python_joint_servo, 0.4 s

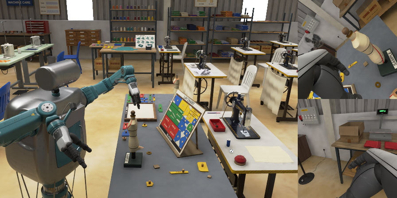R joints 136 74 -98 138 60 -94 138, 487 -314 358, 65 30 -70, 44 -90 3, 63, tips 15 -6 125, 15 100 126, 6 44 74. L joints 129 105 -85 130 109 -80 -18, 348 385 289, 15 9 -99, -72 69 -4, 32, tips 15 -14 125, 15 -80 126, 6 -44 75. Torso joints 255. Base. Camera 998 -966 854, -37 87 -33, 92 39 1
right.servo_j([2.379, 1.283, -1.703, 2.409, 1.054, -1.635, 2.403])
right.gripper.move(0.063)
right.move_thumb(0.015, -0.006, 0.125)
right.move_index(0.015, 0.100, 0.126)
right.move_middle(0.006, 0.044, 0.074)
left.servo_j([2.258, 1.833, -1.479, 2.261, 1.907, -1.400, -0.308])
left.gripper.move(0.032)
left.move_thumb(0.015, -0.014, 0.125)
left.move_index(0.015, -0.080, 0.126)
left.move_middle(0.006, -0.044, 0.075)
torso.move(0.255)
base.move(0.000, 0.000, 0.000)

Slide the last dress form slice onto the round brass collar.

right.servo_j([2.378, 1.284, -1.704, 2.407, 1.052, -1.632, 2.402])
right.move_index(0.015, 0.099, 0.126)
right.move_middle(0.006, 0.043, 0.073)
left.servo_j([2.257, 1.829, -1.481, 2.260, 1.905, -1.399, -0.306])
left.move_middle(0.006, -0.043, 0.074)
base.move(-0.014, -0.007, 0.083)
